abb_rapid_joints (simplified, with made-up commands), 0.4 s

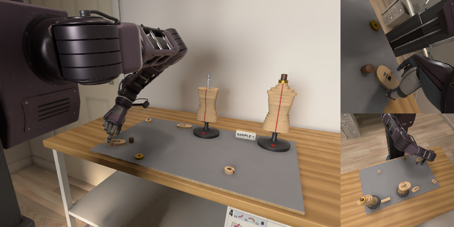R joints 93 5 -126 82 -36 68 34, 372 57 39, -5 31 -95, -98 -18 0, 37, tips 12 5 105, 12 74 105, 5 37 62, -9 35 53, -18 32 48. Torso joints 663. Base. Camera -207 -421 360, 87 37 -31, 39 -92 -1
MoveAbsJ [93.4,5.4,-125.8,81.7,-35.7,67.6,33.7], v10, fine, tool0;
g_MoveTo 37.4;
Set_thumb [12.3,5.1,104.7];
Set_index [12.4,73.6,105.4];
Set_middle [5.2,36.7,61.7];
Set_ring [-8.7,34.6,53.1];
Set_little [-18.0,32.2,48.3];
Set_torso [663.5];
Set_base [0.0,0.0,0.0];

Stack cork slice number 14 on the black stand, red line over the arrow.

MoveAbsJ [95.0,13.1,-121.9,92.5,-39.9,52.6,69.1], v150, fine, tool0;
g_MoveTo 36.9;
Set_thumb [12.4,5.8,104.7];
Set_index [12.5,74.1,105.3];
Set_middle [5.2,36.7,61.4];
Set_ring [-8.7,34.2,55.0];
Set_little [-17.5,32.5,49.6];
Set_torso [665.5];
Set_base [0.1,0.0,0.0];
